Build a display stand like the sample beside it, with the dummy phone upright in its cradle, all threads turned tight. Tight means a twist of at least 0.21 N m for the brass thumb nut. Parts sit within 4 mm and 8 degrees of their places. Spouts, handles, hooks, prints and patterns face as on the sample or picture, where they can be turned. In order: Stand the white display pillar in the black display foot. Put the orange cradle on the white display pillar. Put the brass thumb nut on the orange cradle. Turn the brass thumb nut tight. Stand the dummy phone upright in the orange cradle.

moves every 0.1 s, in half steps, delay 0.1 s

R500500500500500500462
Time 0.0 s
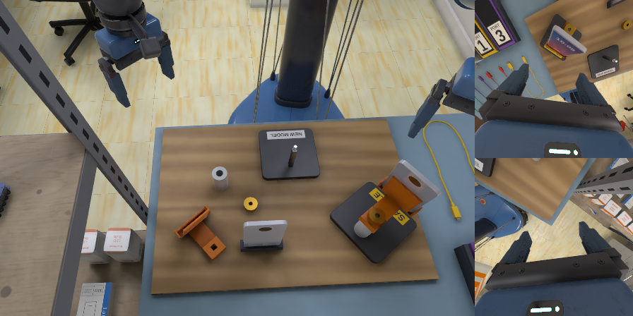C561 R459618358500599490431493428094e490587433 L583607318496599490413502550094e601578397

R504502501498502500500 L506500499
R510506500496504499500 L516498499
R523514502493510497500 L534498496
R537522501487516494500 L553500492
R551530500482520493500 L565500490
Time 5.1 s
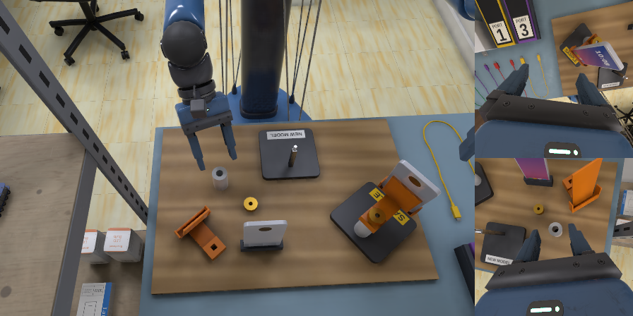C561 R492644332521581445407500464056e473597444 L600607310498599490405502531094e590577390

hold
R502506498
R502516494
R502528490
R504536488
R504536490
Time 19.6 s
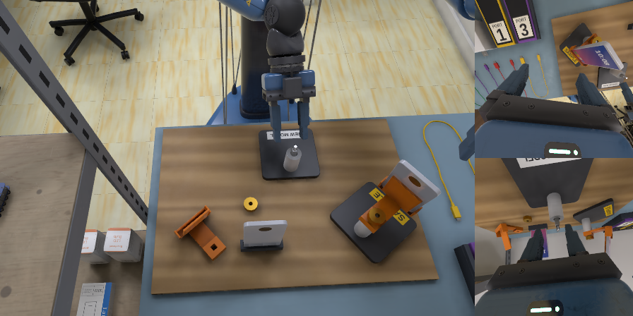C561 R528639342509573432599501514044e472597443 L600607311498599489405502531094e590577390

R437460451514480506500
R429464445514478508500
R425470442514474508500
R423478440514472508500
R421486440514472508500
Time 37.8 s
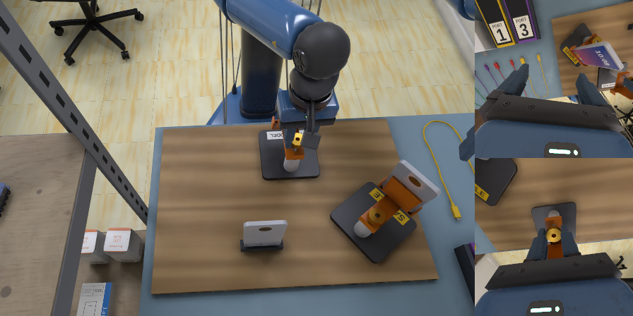C561 R532638340500600500400500491029e492588408 L600607310498599489405502531094e590577390

hold
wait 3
R500504500
R498508500500500502500
R498512500
R500514500
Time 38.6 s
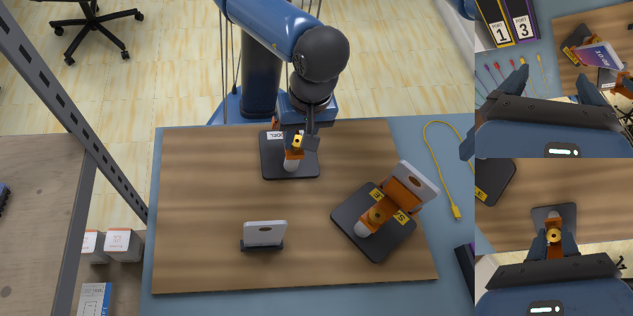C561 R532639339500600500400500491029e492588408 L600607310498599490405502531094e590577390

R500512500
R500510500498508500500
R500506500498544500500
R500502500500584500500
R500504500500602500500
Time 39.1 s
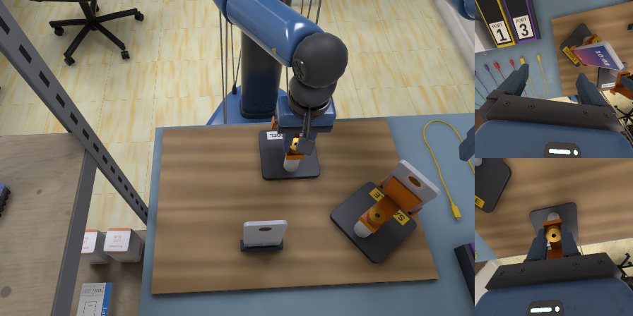C561 R532642339500600500400500505029e492589408 L600607311498599489405502531094e590577390

R500504502500606500500
R500504502500606500500
R500504502500606500500
R500504502500606500500
R500504502500606500500
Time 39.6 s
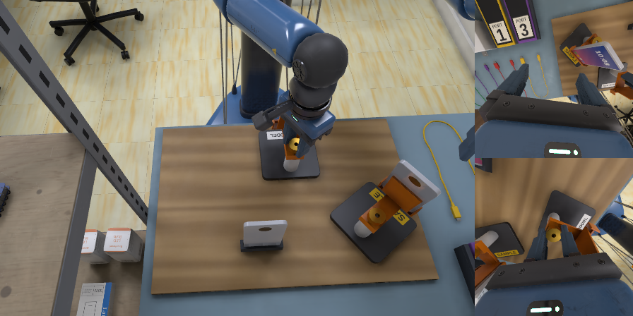C561 R532642339500600500449500586029e492588408 L600607310498599489405502531094e590577390

R500504502500606500500
R500504502500606500500
R500504502500606500500
R500504502498606500500
R500504502498606500500
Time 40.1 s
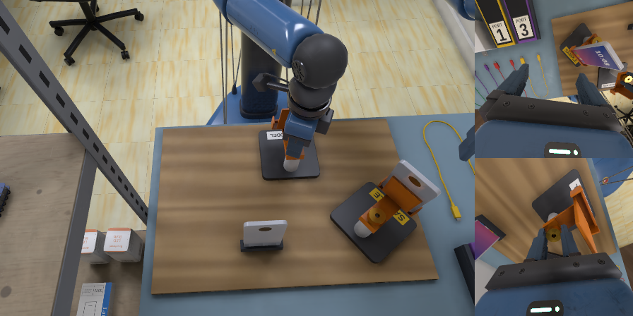C561 R532642339500600500545500589029e492588408 L600607311498599489405502531094e590577390

R500504502500606500500
R500504502500606500500
R500504502500606500500
R500504502500606500500
R500504502500606500500
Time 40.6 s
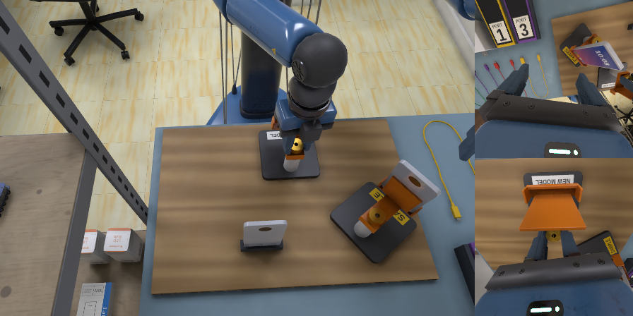C561 R532642339500600500599500510029e492589408 L600607311498599489405502531094e590577390

R500504502500606500500
R500504502500606500500
R500504502500606500500
R500504502500606500500
R500504502500606500500
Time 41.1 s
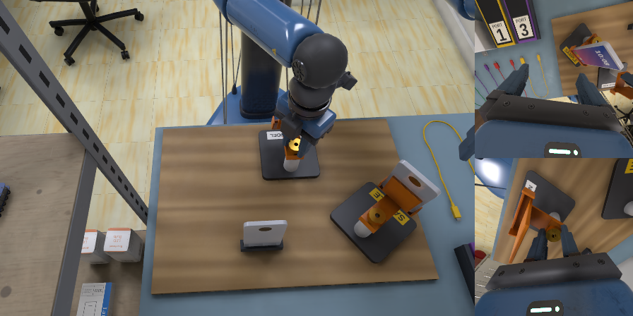C561 R532642339499600500562500422029e492588408 L600607311498599489405502531094e590577390

R500504502500606500500
R500504502500606500500
R500504502500606500500
R500504502498606500500
R500504502498598500500
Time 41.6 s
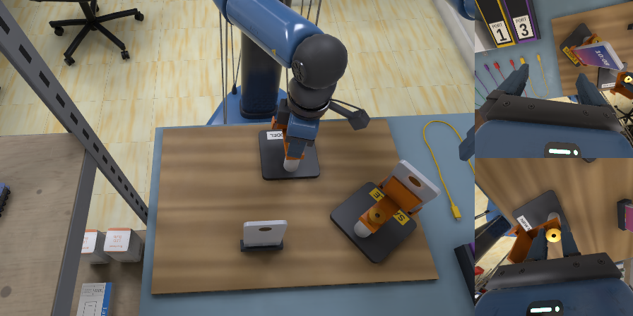C561 R532642339500600500468500405029e492588408 L600607311498599489405502531094e590577390

R500504502500562500500
hold
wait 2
R500500500500500500500
hold
hold
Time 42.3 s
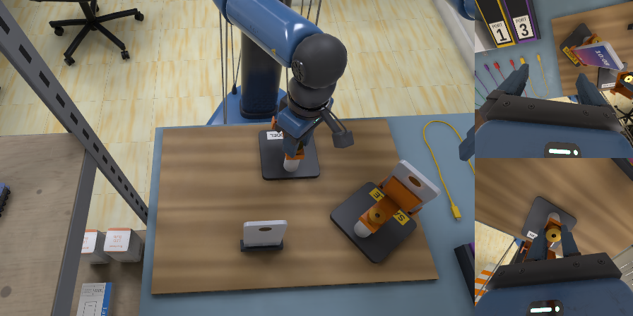C561 R532642339500600500428500431029e492589408 L600607311498599489405502531094e590577390

hold
R500500500500500500510
R500500500500500500507
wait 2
R500500500500482500500
R500502502500440500500
R500502502500406500500
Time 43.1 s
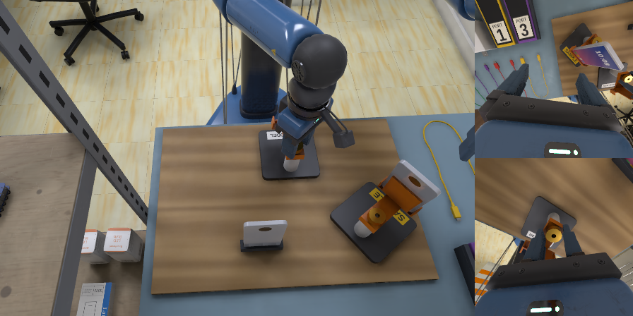C561 R532642339500600500432500427036e492589408 L600607310498599490405502531094e590577390

R500502502500394500500
R500500500500392500500
R500500500500392500500
R500498500500392500500
R500498500500392500500
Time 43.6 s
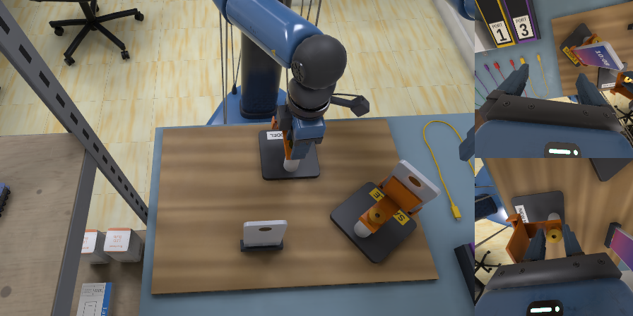C561 R532643339500600500521500402036e492589409 L600607310498599489405502531094e590577390

R500500502500390500500
R500500502500392502500
R500500500500392502500
R500500500502392500500
R498500500502392500500
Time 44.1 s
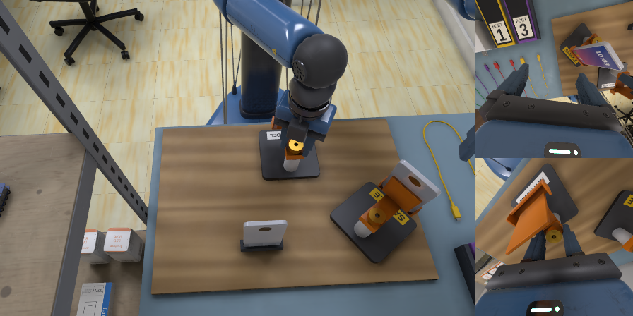C561 R532643339499600500595500467036e492589409 L600607310498599489405502531094e590577390

R498498500500392500500
R500498500500392500500
R500500500500392500500
R500500500500392500500
R500500502500392500500
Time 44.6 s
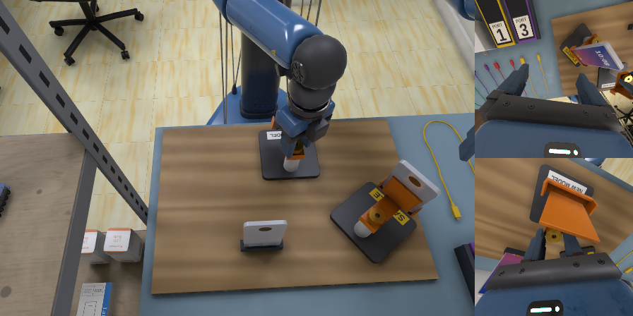C561 R532643339500600500577500564036e492589408 L600607310498599490405502531094e590577390

R500498502500392500500
R500500500500390500500
R500500500500390500500
R500500500500392500500
R500498500500392500500
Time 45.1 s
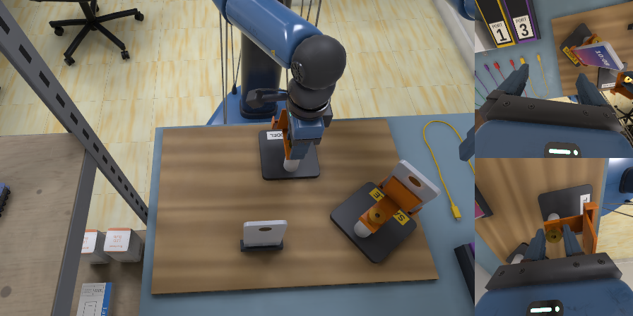C561 R532643339500600500484500599036e492589409 L600607310498599490405502531094e590577390

R500498500500392500500
R500500500500392500500
R500500502500392500500
R500498502500392500500
R500500500500392500500
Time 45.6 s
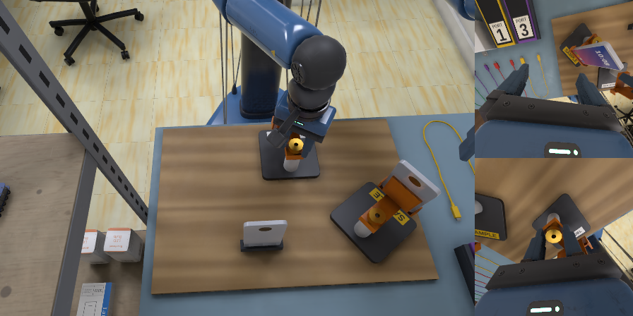C561 R532643339500600500407500538036e492589408 L600607310498599490405502531094e590577390

R500500500500408500500
R500500500500450500500
hold
hold
R500498500500500500485
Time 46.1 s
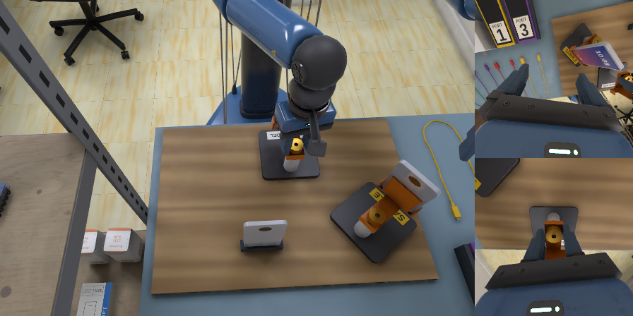C561 R532643339500600500403500476036e492589408 L600607310498599490405502531094e590577390

hold
hold
hold
hold
hold
R500500500500518500500
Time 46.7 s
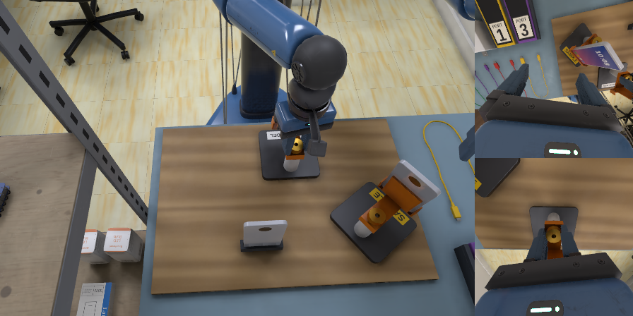C561 R532643339500600500403500476029e492589408 L600607310498599490405502531094e590577390

R500500500500560500500
R500500500498594500500
R500500500498606500500
R500500502500608500500
R500500502500608500500
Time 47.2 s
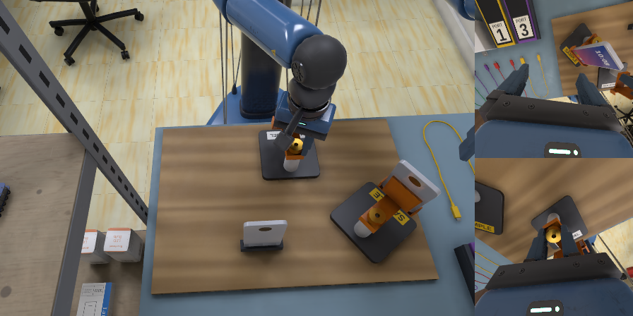C561 R532643339500600500410500545029e492589408 L600607310498599489405502531094e590577390

R500500502500608500500
R500500502500610500500
R500500502500610500500
R500500502500608500500
R500500502500608500500
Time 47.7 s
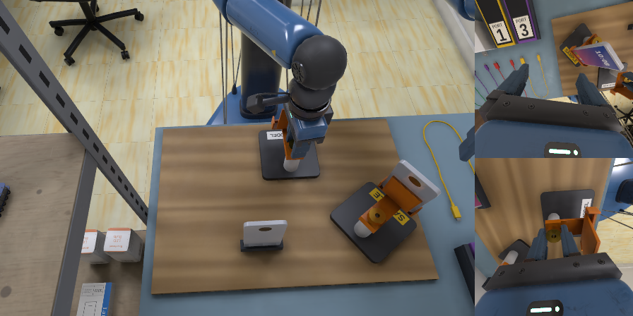C561 R532643339500600500492500600029e492589408 L600607310498599490405502531094e590577390

R500500502500608500500
R500500502500608500500
R500500502500608500500
R500500502500608500500
R500500502500608500500
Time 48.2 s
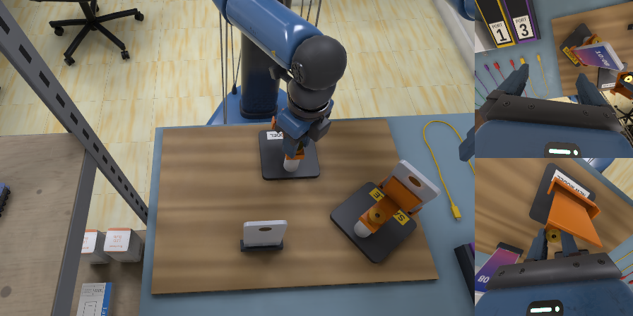C561 R532643339500600500581500559029e492589408 L600607310498599490405502531094e590577390

R500500502500610500500
R500500502500610500500
R500500502500608502500
R500500502500608502500
R500500502500608500500
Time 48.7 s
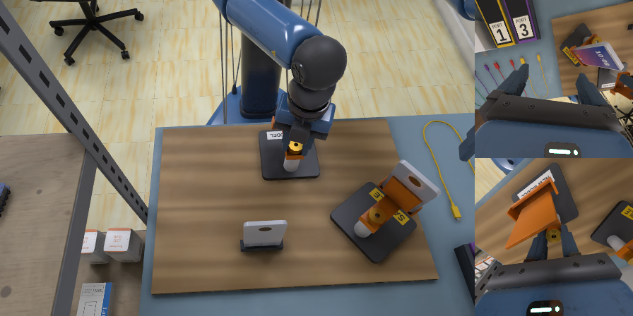C561 R532643339500600500592500461029e492589408 L600607310498599490405502531094e590577390

R500500502500608500500
R500500502500610500500
R500500502500610500500
R500500502500608500500
R500500502500608500500
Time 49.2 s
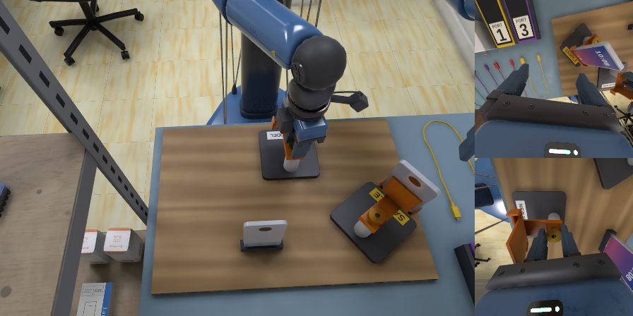C561 R532643339500600500513500401029e492589408 L600607310498599490405502531094e590577390

R500500502500608500500
R500500502500608500500
R500500502500592500500
R500500502500550502500
hold
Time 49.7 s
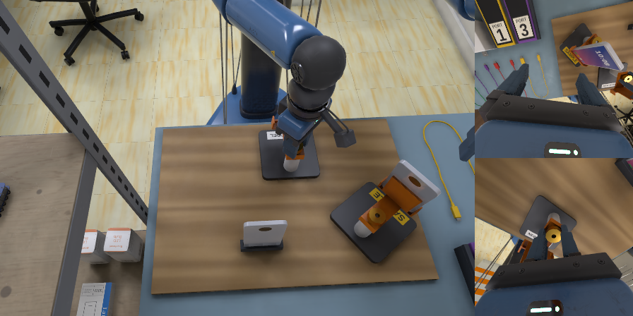C561 R532643339500600500430500429029e492589408 L600607310498599490405502531094e590577390

hold
R500500500500500500510
R500500500500500500507
hold
hold
R500500500500496500500
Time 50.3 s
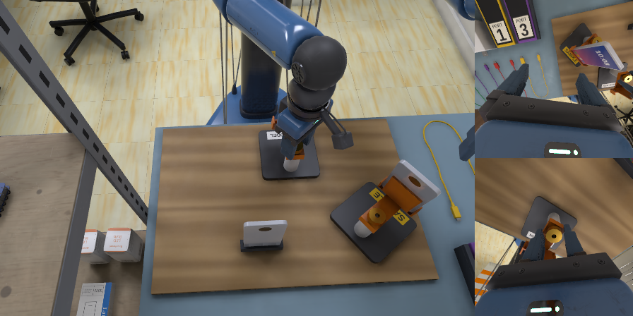C561 R532643339500600500428500431037e492589408 L601607311498599489405502531094e590577390

R500498500500462500500
R500498500500420500500
R500498500500398500500
R500500500500392500500
R500500500500392500500
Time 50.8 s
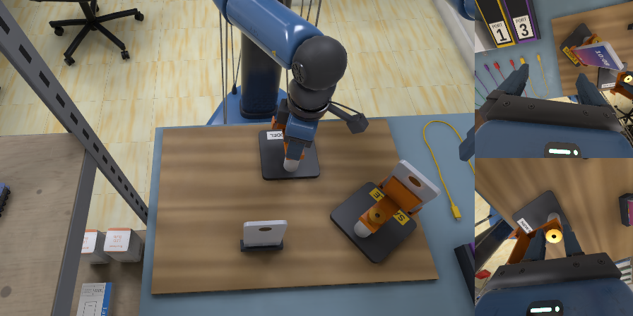C561 R532643339499600500480500402036e492589408 L600607310498599489405502531094e590577390

R500500502500392500500
R500498502500392500500
R500498500500392500500
R500500500502392500500
R498500500502392500500
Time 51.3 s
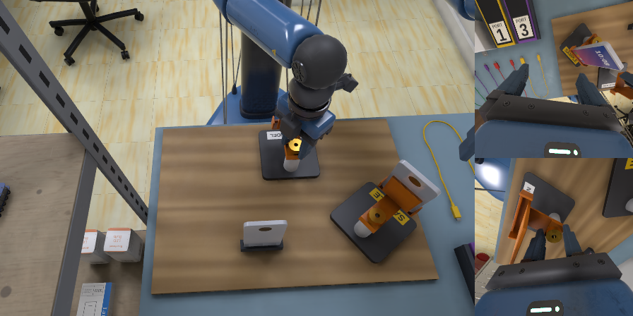C561 R532643339500600500574500432036e492589409 L600607310498599490405502531094e590577390

R498500500500392500500
R500500500500392500500
R500500502500392500500
R500498502500390500500
R500498500500390500500
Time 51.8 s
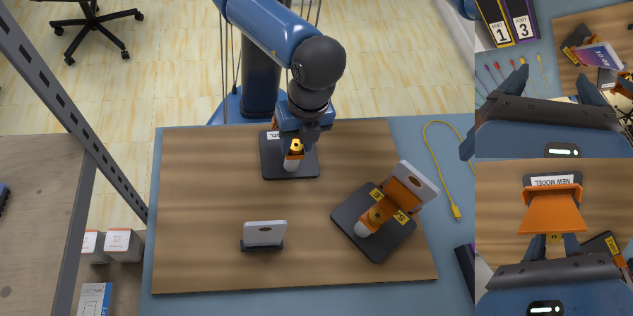C561 R532643339500600500596500528036e492589409 L600607310498599490405502531094e590577390

R500500500500392500500
R500500500500392500500
R500500500500392500500
R500500500500392500500
R500500500500392502500
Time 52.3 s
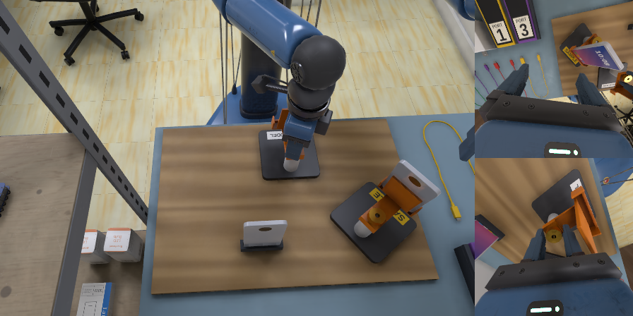C561 R532643339500600500525500597036e492589409 L600607310498599490405502531094e590577390

R500498500500392502500
R500498502500392500500
R500500502500392500500
R500500500500392500500
R500500500502392500500
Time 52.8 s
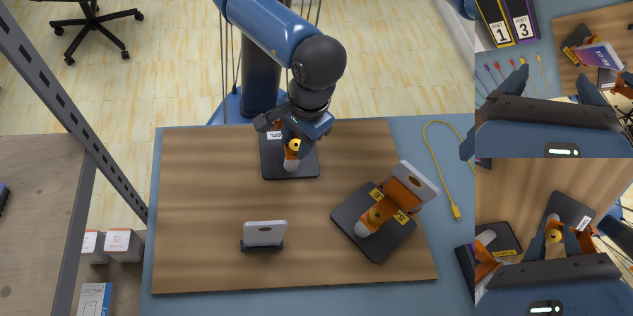C561 R532643339500600500430500572036e492589409 L600607310498599490405502531094e590577390

R500498500500392500500
R500498500500392500500
R500500500500394500500
R500500500500428500500
R500500502500472500500
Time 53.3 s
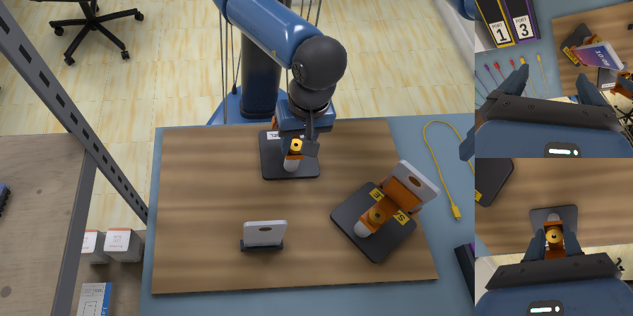C561 R532643339500600500402500482036e492589408 L600607310498599490405502531094e590577390

hold
R500498500500500500485
hold
hold
hold
hold
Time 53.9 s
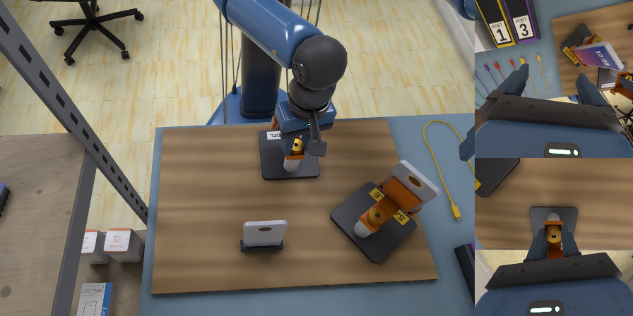C561 R532643339500600500403500476030e492589408 L600607310498599490405502531094e590577390

hold
R500500500500502500500
R500500500500536500500
R500500500500580500500
R500500500500604500500
R500500500500608500500
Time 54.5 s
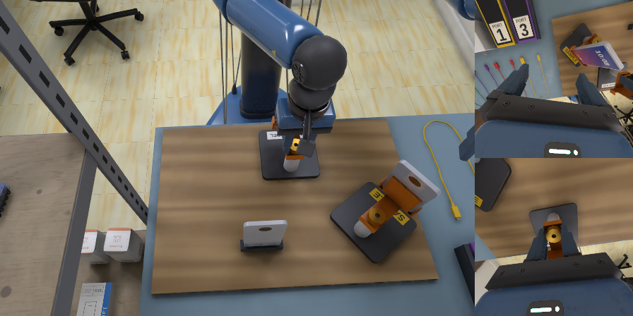C561 R532643339500600500400500505029e492589408 L600607311498599489405502531094e590577390

R500500500500608500500
R500500500498608500500
R500500500498608500500
R500500502500610500500
R500500502500610500500
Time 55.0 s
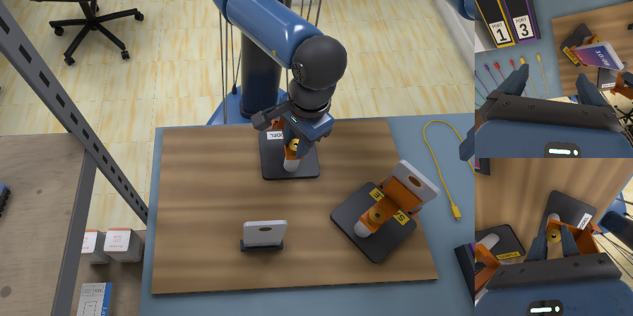C561 R532643339500600500452500588029e492589408 L600607310498599490405502531094e590577390

R500500502500608500500
R500500502500608500500
R500500502500608500500
R500500502500608500500
R500500502500608500500
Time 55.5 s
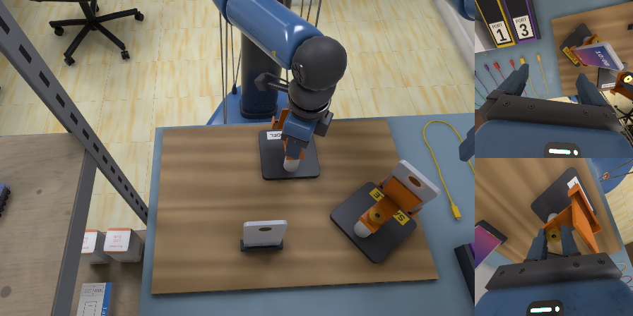C561 R532643339500600500551500586029e492589408 L600607310498599490405502531094e590577390

R500500502500610500500
R500500502500610500500
R500500502500608502500
R500500502500608502500
R500500502500608500500
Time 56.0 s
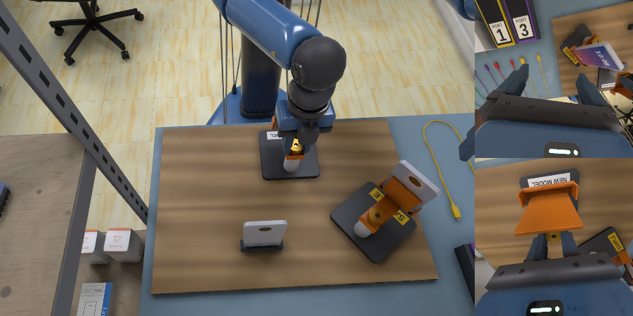C561 R532643339500600500600500501029e492589408 L600607310498599490405502531094e590577390

R500500502500608500500
R500500502500610500500
R500500502500610500500
R500500502500608502500
R500500502500608502500
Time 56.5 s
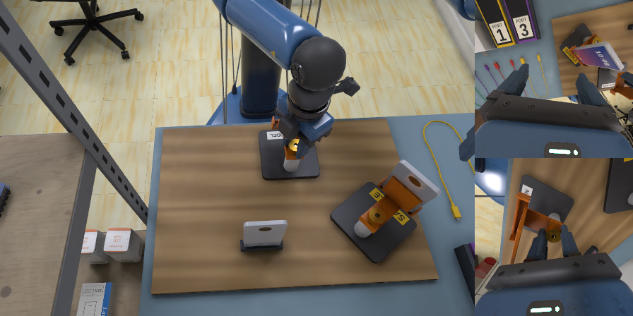C561 R532643339500600500552500414029e492589408 L600607310498599490405502531094e590577390

R500500502500608500500
R500500502500608500500
R500500502498608500500
R500500502498606500500
R500500502500572500500
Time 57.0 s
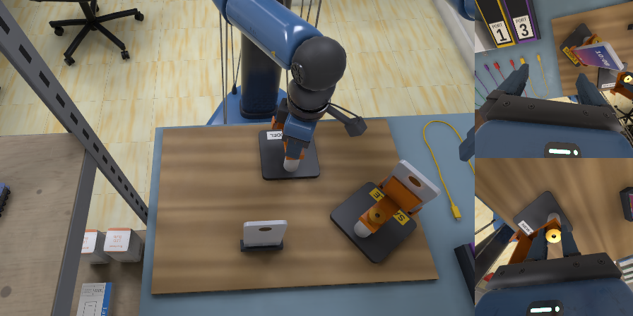C561 R532643339500600500454500411029e492589408 L600607310498599490405502531094e590577390

R500500500500528500500
R500500500500506500490
hold
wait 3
R500500502500500500510
R500500502500500500507
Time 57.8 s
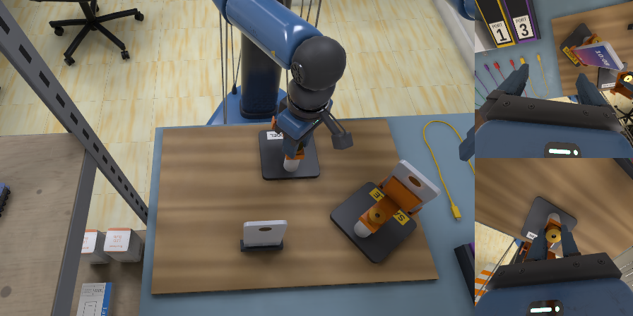C561 R532643339500600500428500431029e492589408 L600607311498599489405502531094e590577390

hold
hold
R500500500500482500500
R500500500500440500500
R500498500500406500500
